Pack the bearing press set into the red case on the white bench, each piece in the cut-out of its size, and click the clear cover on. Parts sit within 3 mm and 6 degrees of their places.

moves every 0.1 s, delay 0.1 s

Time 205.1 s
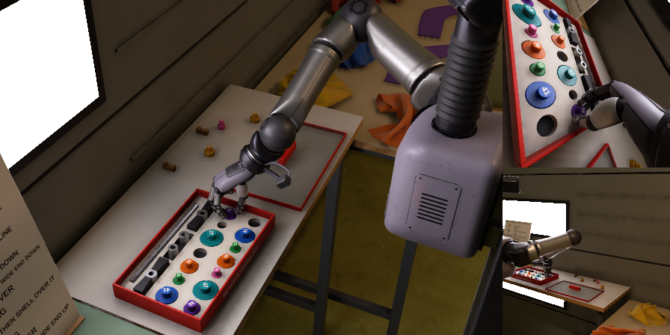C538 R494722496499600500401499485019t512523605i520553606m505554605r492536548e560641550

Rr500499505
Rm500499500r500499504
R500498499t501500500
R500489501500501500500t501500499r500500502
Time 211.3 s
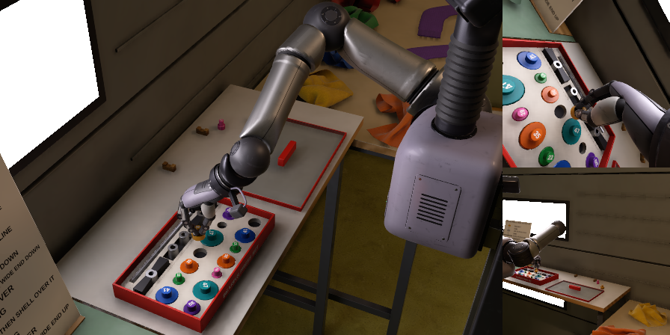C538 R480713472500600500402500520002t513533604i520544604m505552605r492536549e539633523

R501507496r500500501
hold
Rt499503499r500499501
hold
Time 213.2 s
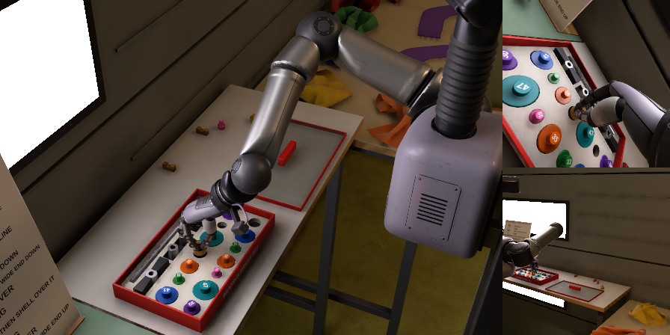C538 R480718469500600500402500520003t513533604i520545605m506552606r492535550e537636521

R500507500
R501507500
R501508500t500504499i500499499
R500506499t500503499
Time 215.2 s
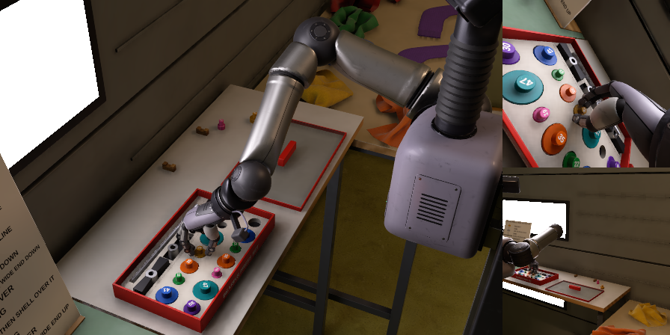C538 R480722469500600500402500520020t513524604i520555605m506558605r492534554e535638520

R501489502500501500500
R502479506
R505476522500502500500
R510479541500504500500
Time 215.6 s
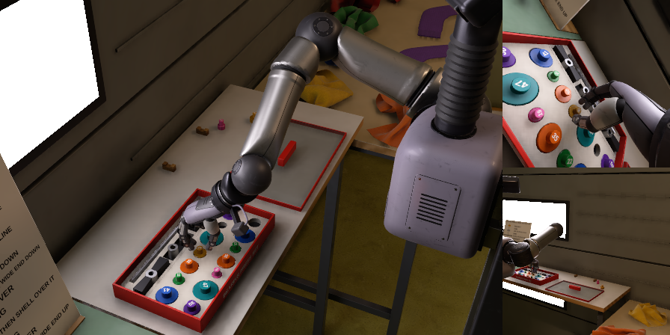C538 R481718470500600500402500521020t513523604i520556605m506555605r492534555e537636521

R513487555500505500500e530489541
R514493562500505500500e533494543
R514497564500505500500e536497542
R514499563500505500500e538498539
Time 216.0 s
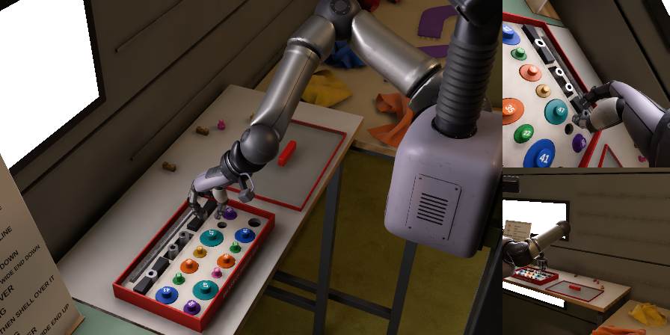C538 R485714488500600500403500526020t513523604i520556605m506555605r492534555e546632533

R515499563500505500500e539501535
R515499563500505499500e541501533
R515500564501505499500e541503529
R514500563501505500500e541504526
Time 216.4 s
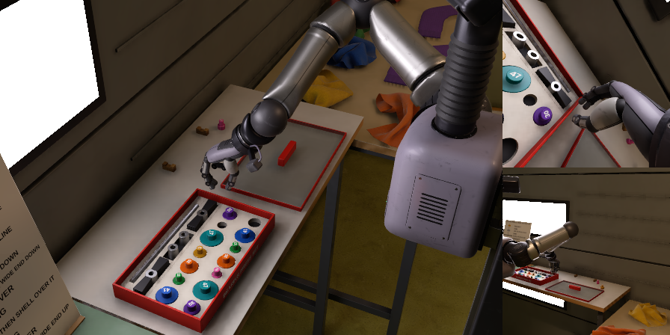C538 R490713511500600500405500531020t513523604i520556605m506555605r492534555e559631546

R514500563500505500500e541505523
R514499563500506500500e540506520
R514499563500506500500e539507517
R514499563501505500500e537508514
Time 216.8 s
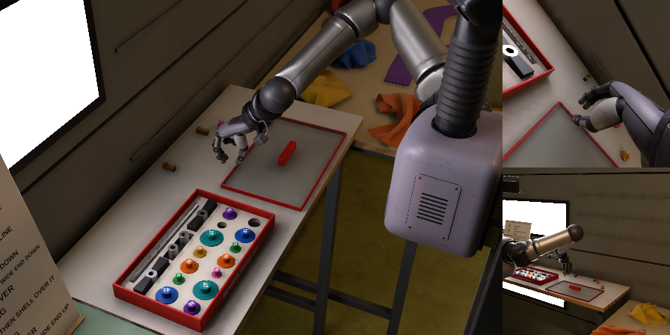C538 R494713533500600500407500537020t513523604i520556605m506555605r492534555e574633554

R514499563501505500500e535508512
R514500563500505500500e531507509
R514499563500505500500e527507507
R514500563500505500500e523509506
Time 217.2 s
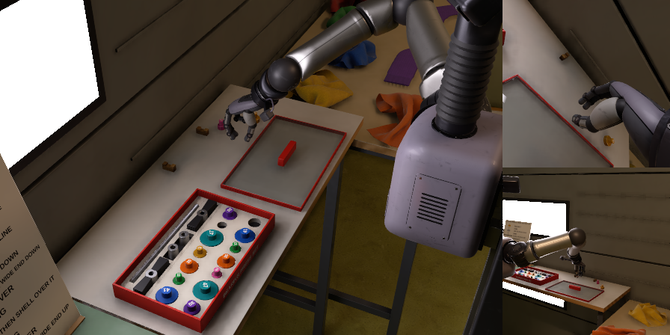C538 R499714555500600500410500543020t513523604i520556605m506555605r492534555e586636558

R514499564501506500500e519510505
R514500563501506500500e515509504
R513502560501505500500e510510504
R512505554500504500500e505512504
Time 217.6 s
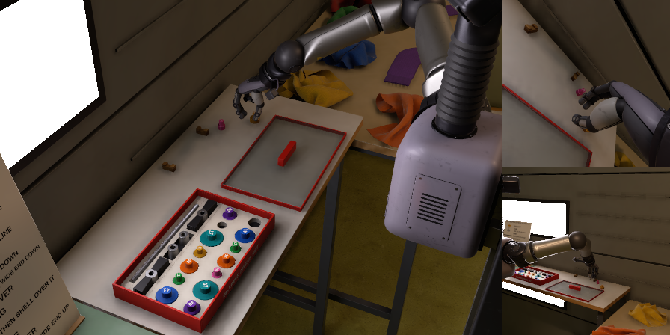C538 R504714577500600500413500549020t513523604i520556605m506555605r492534555e593639560

R509510540500504500500
R506512526
R503509513
R501504505
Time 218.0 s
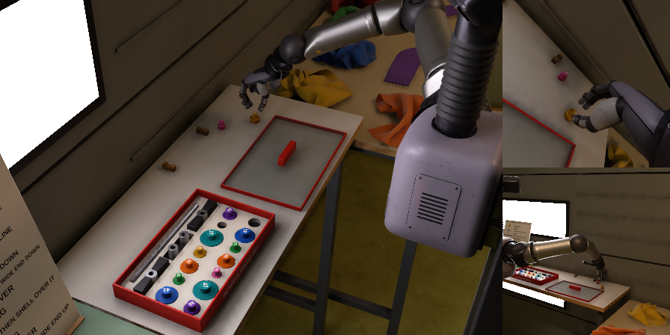C538 R507717590500600499415500552020t513523604i520556605m506555605r492534555e594642561

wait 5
R500499498
hold
R500499498
R500499498
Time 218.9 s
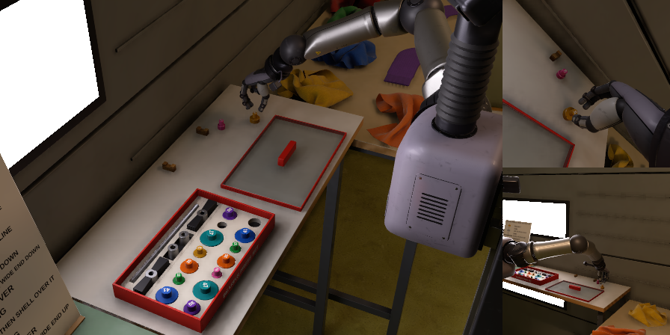C538 R507718591500600500415500552020t513523604i520556605m506555605r492534555e593643562

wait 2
R499506499
R499513499
R499515499
R500513499
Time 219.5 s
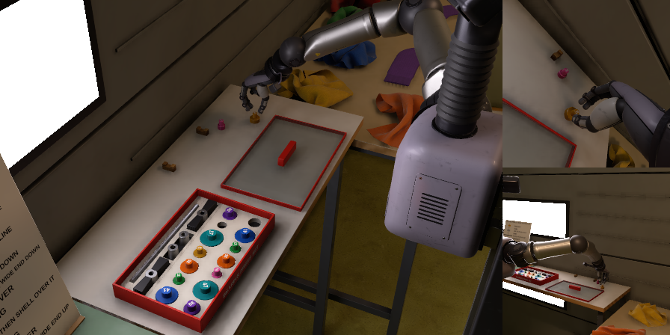C538 R507720591500600500415500552020t513523604i520556605m506555605r492534555e592643562

R500507499
hold
hold
R500500499
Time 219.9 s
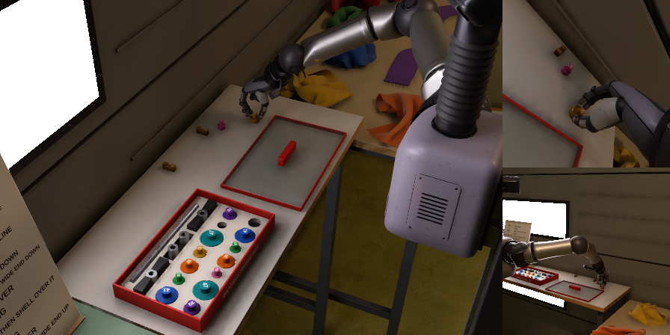C538 R507723591500600500415500552020t513523604i520556605m506555605r492534555e591644562

hold
hold
Rt500504500i500496500m500495500
hold
Ri500496500m500495500
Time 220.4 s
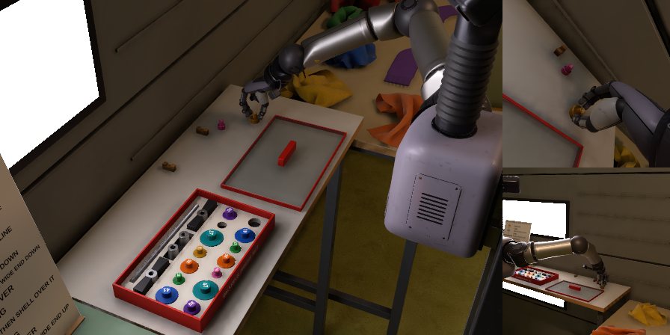C538 R507724591500600500415500552018t513524604i520555605m506554605r492534555e591644562

Rt500503500i500495500m500495500
Rt500503500m500495500
Rt500503500i500495500m500495500
Rt500499500i500495500m499500500
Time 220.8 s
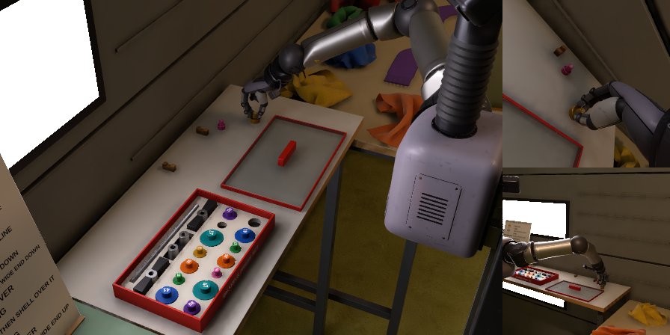C538 R507724591500600500415500552008t513527604i520549605m506548606r492534555e591644562

Ri500495500m500501499
Rt500502500i500498500m500498499
Rt500507499i499499499m500495499r500500499
Rr500500498
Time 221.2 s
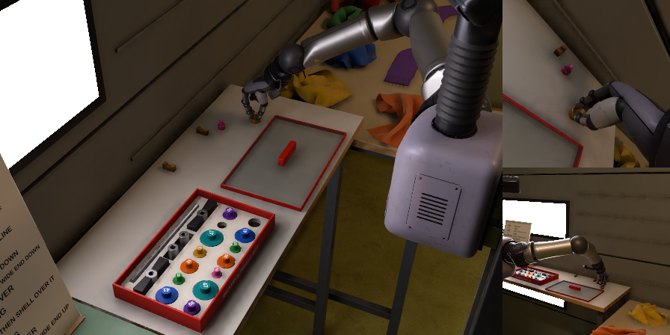C538 R507724591500600500415500552007t513527605i520544606m505548605r492534555e591644562

Ri500499499r500500497
R500493499i500498499m500496498
R500482498r500500498
R500470490500497500500t500506498m500495498r500501498
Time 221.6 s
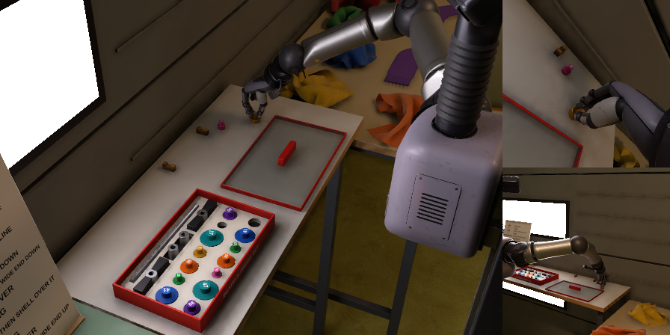C538 R507723591500600500415500552005t513528605i520544605m506547606r492534553e591644562

R500463475500493500500
R501467458500490500500
R500477444500488500500
R500488436500488499500t500507498i500499500r500500499
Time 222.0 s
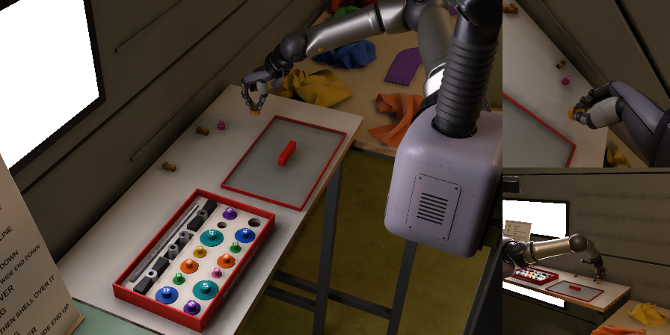C538 R507713584500600500412500547005t513528605i520544605m506547606r492535551e596641561

R500495432500487499500m499494497
R500498431500487500500t500508498r500501499
R500499431500487500500i499498499r500501499
R500499431500487500500r500501499
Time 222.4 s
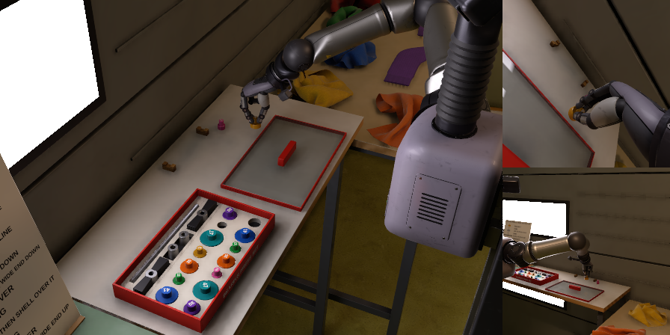C538 R507710562500600500406500533005t513528605i520544605m506547606r492535550e598638560

R500500431500487500500r500500499e486494498
R500500431499487500500
R500500431499488500500
R501500431499488500500
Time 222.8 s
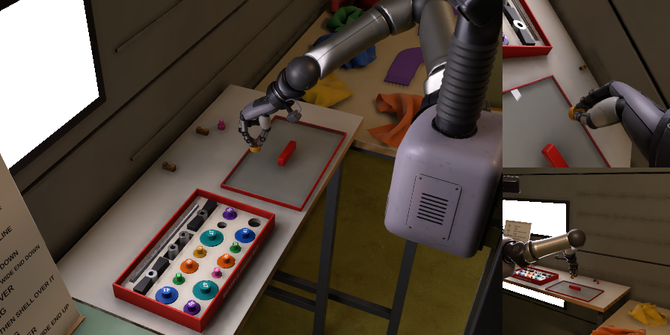C538 R507710539500600501402500518004t513528605i519544605m506547606r492536549e594635559

R501500431500487500500
R500500431500487500500e463492489
R500500431500487500500i500499500e459493486
R500504434499488500500e457496484
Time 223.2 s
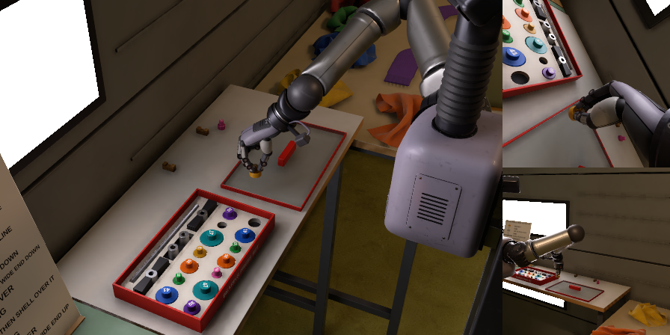C538 R507710516500600501400500504004t513528605i519544605m506547606r492536548e583631556

R500509438499488500500e456500483
R500514450499490500500e461507485
R501518465500492500500
R501517481500495500500
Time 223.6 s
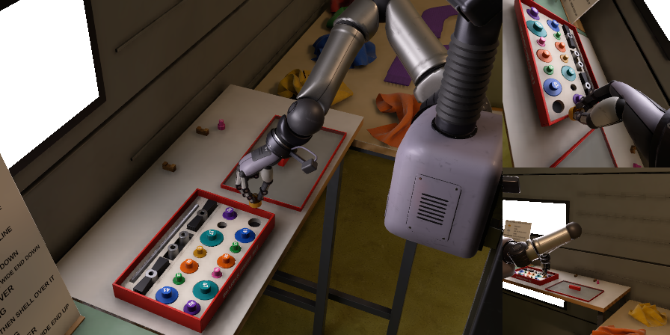C538 R506712495500600500401500490004t513528605i520544605m506547606r492536548e568631551

hold
hold
hold
R500500499
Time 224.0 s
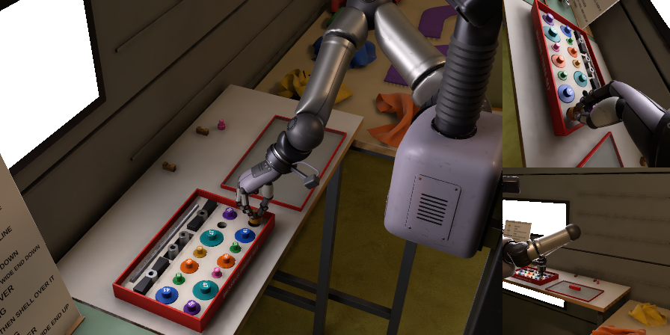C538 R507717490500600500401500486004t513528605i520544605m506547606r492536548e563634549

hold
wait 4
Rt499508498m499493497
hold
hold
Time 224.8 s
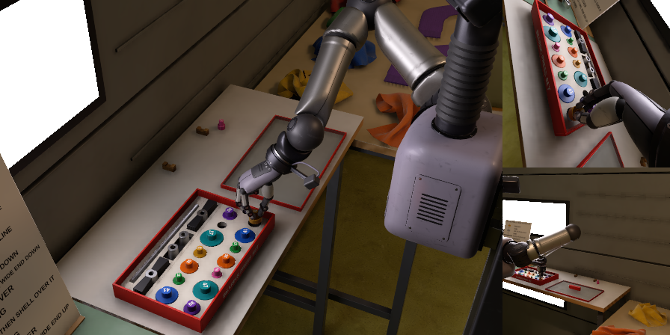C538 R507717490500600500401500485004t513528605i520544605m505547606r492536548e563634549

R499501500
R499503500500500501500
R499505500
R499506499501500501500
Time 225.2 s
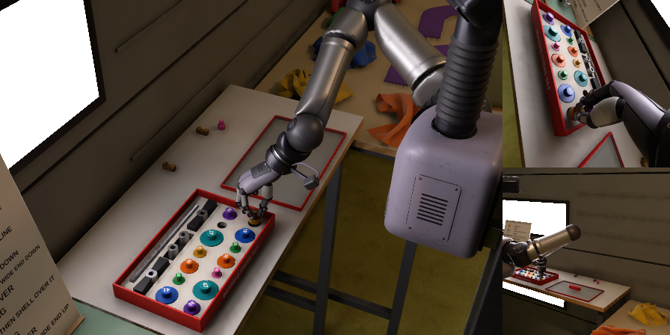C538 R506718491500600500401500485004t513529605i520544605m505546606r492536548e563634549

R499506499
R500506499
R500507499
R500507499
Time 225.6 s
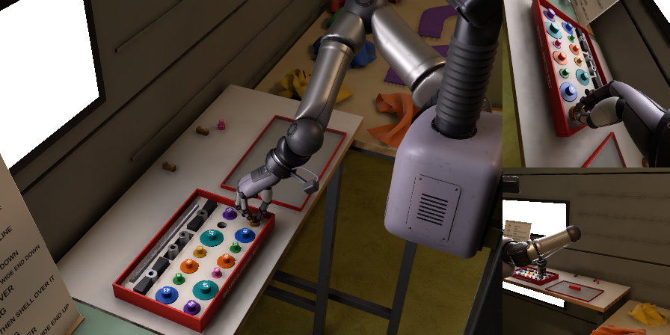C538 R506720491499600501401499485004t513529605i520544605m505546606r492536548e562636550

R500506499
hold
hold
hold
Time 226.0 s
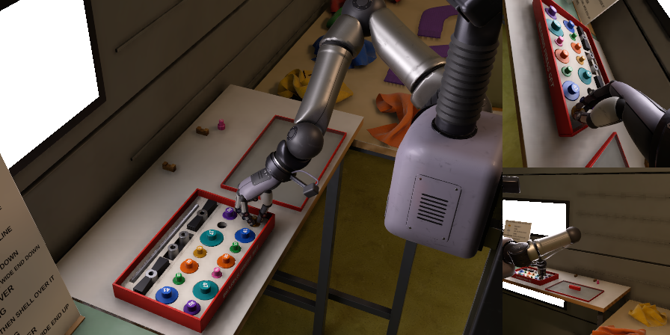C538 R506722491499600501401499485004t513528605i520544605m505546606r492536548e561638550

Rt499506498m500495498
Rt500502499i500499500m500498499
Rt500499500i500501500m500501500
Rt500498500i500503500m500502500
Rt500497500i500504500m500504500
Rt500496500i500505500m500505500
Rt500495500i501509500m500510500r500499503
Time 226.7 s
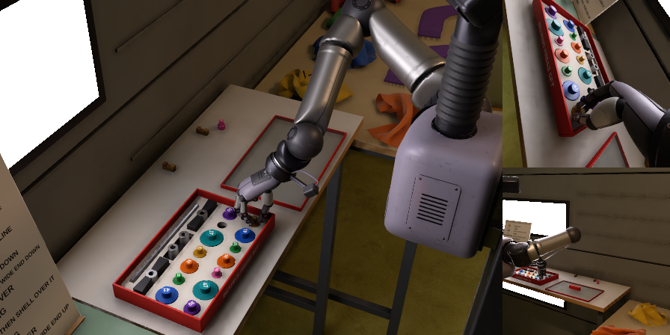C538 R506722491499600501401499485010t513525605i520547605m505549605r492536548e561638550

Ri500510500m500510500r500499504
Ri500506500m500508500r500499505
Ri500502500m500501500r500499504
R500498499m500498500
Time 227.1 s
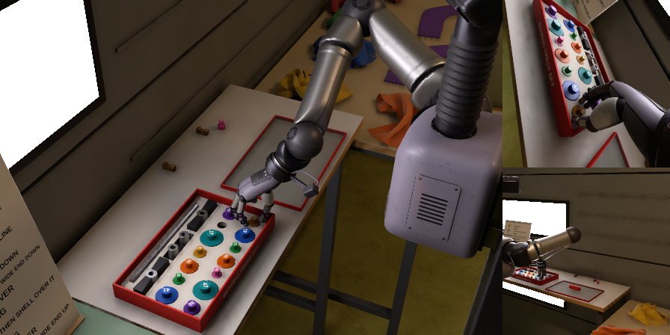C538 R506722491499600501401499485023t513522605i520556605m505559605r492534553e561638550

R500489501500501500500m500497500
R499479506500502500500t499500499r500500501
R495476523500505500500t500502499e524485507
R491480541500508500500t500502500
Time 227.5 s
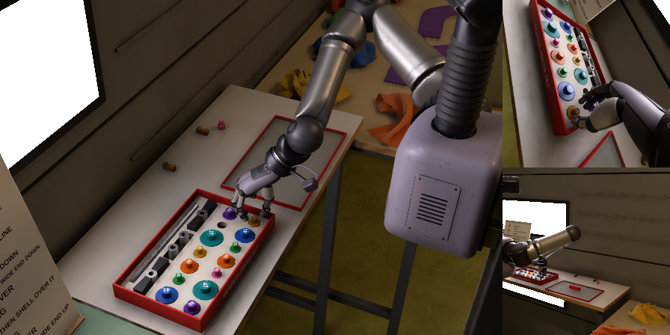C538 R506718492499600501401499487022t513522604i520556605m505556605r492534555e563635550

R487487557500511500500
R486493563499512500500
R485497565500512500500
R485499565500512500500e523504510
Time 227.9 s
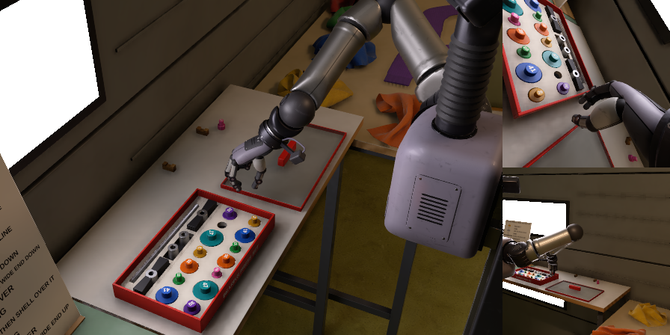C538 R502714511499600500400499499020t513523605i520556605m505556605r492534555e574632554

R485499565500512500500e518505508
R486499565500513500500e514504506
R486499565500513500500e508503503
R486499565501512500500e504503502
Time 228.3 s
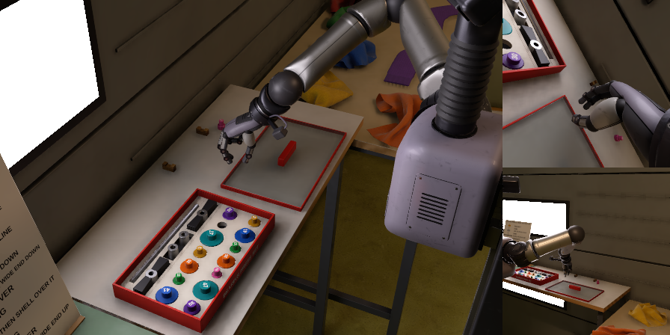C538 R497714534500600500401500514020t513523605i520556605m505556605r492534555e580633557

R485499565501512500500e499504501
R485499565501512500500e496505501
R485500565500512500500e492508501
R486500565500512500500e490510501
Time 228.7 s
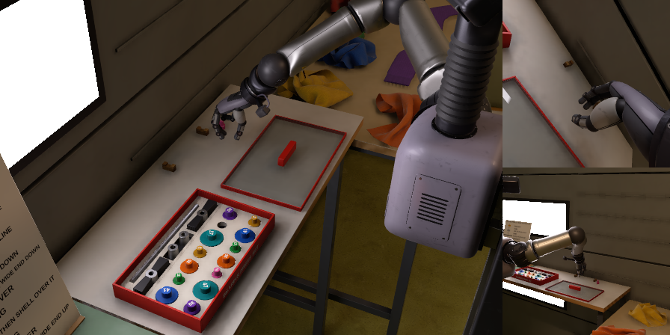C538 R492714556500600500404500528020t513523605i520556605m505556605r492534555e581635557

R486502562500512500500e487514501
R488505556501511500500
R491509542501509500500
R494512528501506500500
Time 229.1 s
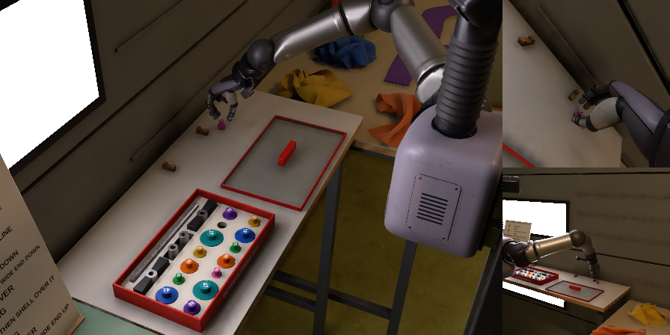C538 R487715577500600499409501540020t513523605i520556605m505556605r492534555e577639557

R497509514
R499505505500502500500
hold
R500499499
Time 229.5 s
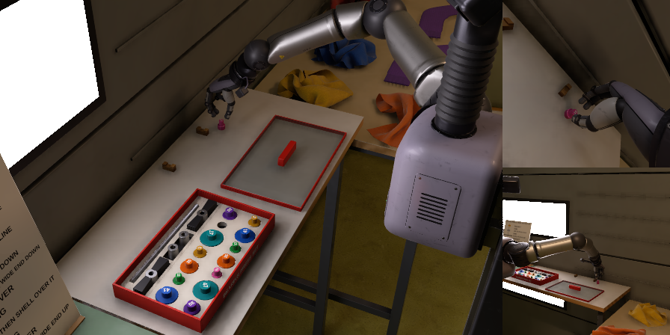C538 R486718583501600499410501544020t513523605i520556605m505556605r492534555e574643557

hold
hold
R500506499
R500513499
R500515499
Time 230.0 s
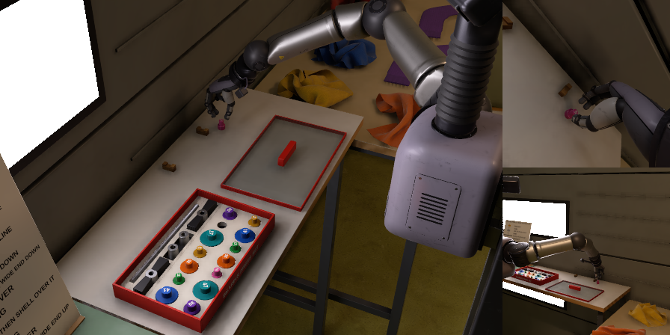C538 R486719583501600499410501545020t513523605i520556605m505556605r492534555e573643557

R500513499
R500507499
hold
hold
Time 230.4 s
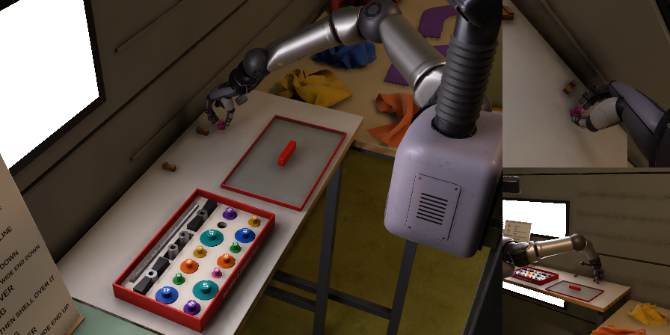C538 R486724583501600499410501545020t513523605i520556605m505556605r492534555e572645557

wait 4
R501498498
hold
hold
R500499499
hold
hold
Rt500504500i500497500m500496500
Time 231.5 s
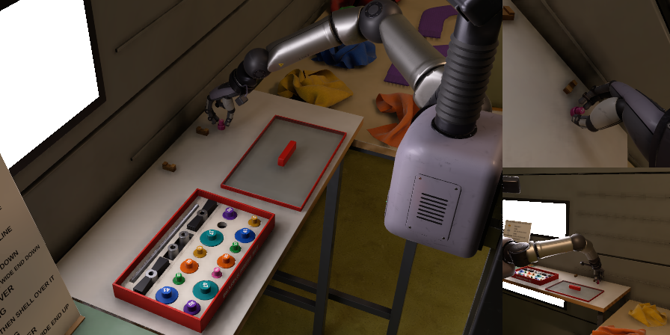C538 R486723583501600499410501545020t513523605i520556605m505556605r492534555e572645557

Rt500505500i500496500m500495500
Rt500505500m500495500
Rt500505500i500496500m500495500
Rt500505500i500496500m500495500
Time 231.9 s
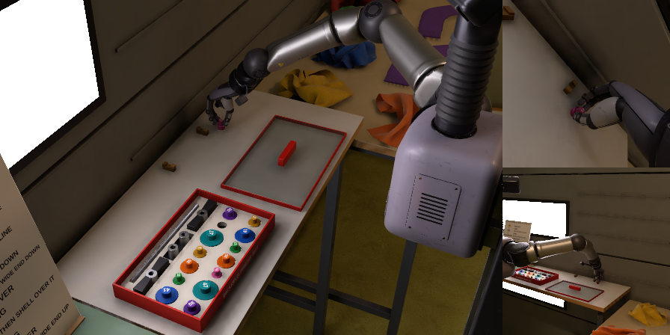C538 R486723583501600499410501545011t513528605i520552605m505551605r492534555e572645557

Rt500505500i500496500m500495500
Rt499500500i500496501m501500500
Rt500504499i499499500m500498499
Rt500508497i499498499m500496498r500500498
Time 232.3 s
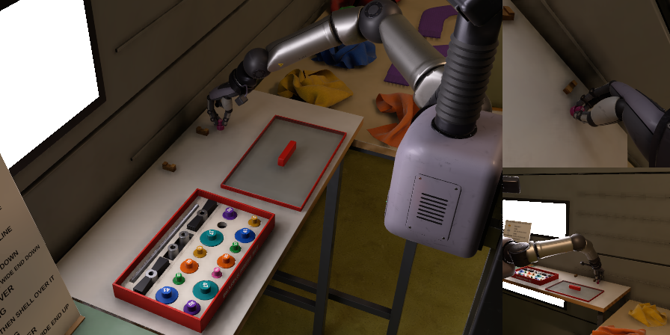C538 R486723583501600499410501545006t513530605i521549606m505548606r492534555e572645557

Rt501509497
R500497499t500507498r500500497
R501487498
R501474495r500500498
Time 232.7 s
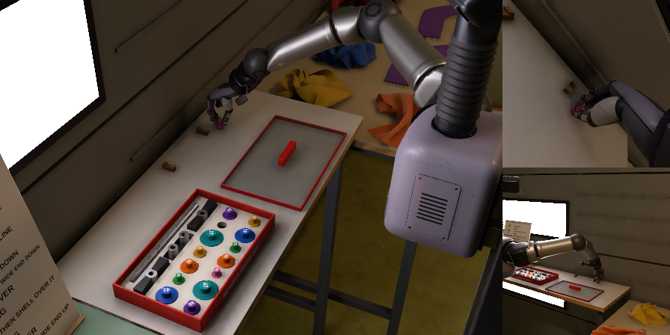C538 R486723583501600499410501545005t513531605i520550606m505548606r492534553e572645557

R501465480t500506498i499497499r500500498
R502463463
R503472446
R503483436r500501498
